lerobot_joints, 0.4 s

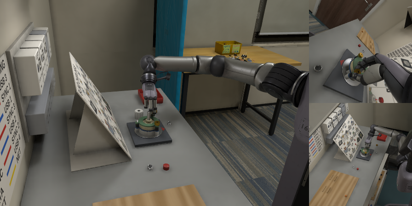R joints 131 99 53 73 -53 -87 -84, 367 -479 71, 6 11 -99, 50 86 12, 10, tips 15 29 104, 20 51 104, 5 52 105, -8 35 48. Torso joints 662. Base. Camera 872 263 546, -51 -74 -43, -83 56 4
{"j1.pos": 131.4, "j2.pos": 98.9, "j3.pos": 52.8, "j4.pos": 72.5, "j5.pos": -53.0, "j6.pos": -87.4, "j7.pos": -84.4, "grip.pos": 13, "thumb_x.pos": 14.5, "thumb_y.pos": 28.5, "thumb_z.pos": 103.7, "index_x.pos": 19.7, "index_y.pos": 50.7, "index_z.pos": 104.4, "middle_x.pos": 5.1, "middle_y.pos": 51.8, "middle_z.pos": 105.0, "ring_x.pos": -8.3, "ring_y.pos": 35.2, "ring_z.pos": 47.9, "t1.pos": 662.3, "forward.pos": 0.0, "left.pos": 0.0, "turn_left.pos": 0.0}

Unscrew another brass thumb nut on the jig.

{"j1.pos": 119.6, "j2.pos": 75.2, "j3.pos": 40.7, "j4.pos": 49.5, "j5.pos": -35.0, "j6.pos": -105.7, "j7.pos": -124.3, "grip.pos": 0, "thumb_x.pos": 10.6, "thumb_y.pos": 47.6, "thumb_z.pos": 96.7, "index_x.pos": 18.7, "index_y.pos": 42.3, "index_z.pos": 101.6, "middle_x.pos": 4.4, "middle_y.pos": 41.9, "middle_z.pos": 100.9, "ring_x.pos": -8.3, "ring_y.pos": 35.6, "ring_z.pos": 47.5, "t1.pos": 662.1, "forward.pos": 0.1, "left.pos": 0.0, "turn_left.pos": 0.0}
